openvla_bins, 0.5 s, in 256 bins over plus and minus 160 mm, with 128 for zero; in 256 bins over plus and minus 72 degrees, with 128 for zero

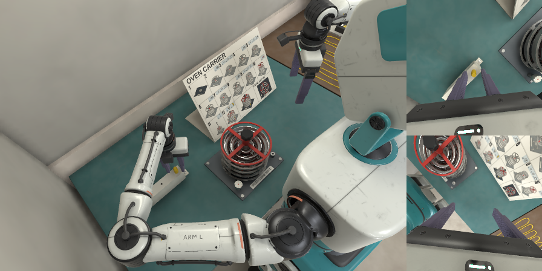R 317 -168 839, 8 55 83, 5 -84 55, 116. L -101 118 900, 8 55 83, 100 -9 -4, 41. Base. Camera 895, -8 -55 -83

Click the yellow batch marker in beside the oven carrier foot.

128 128 128 128 128 128 230 129 132 133 128 129 128 3 128 128 128
